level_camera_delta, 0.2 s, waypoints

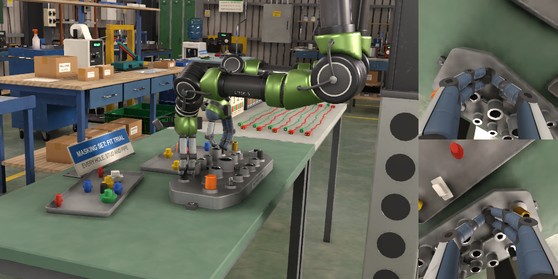R 46 364 1557, 8 99 7, 72 -10 69, 9, tips 0 -13 146, 12 13 146, -12 12 147. L -51 363 1284, 0 100 -7, -23 7 97, 9, tips 0 13 146, 12 -13 147, -12 -12 146. Base. Camera 430, 1 22 98, 100 -3 0

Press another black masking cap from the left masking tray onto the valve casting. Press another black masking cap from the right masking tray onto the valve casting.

R501491501500500500505t500497500i500503500m500503500 L500493499500499499505t500503500i500497500m500497500 B500500500
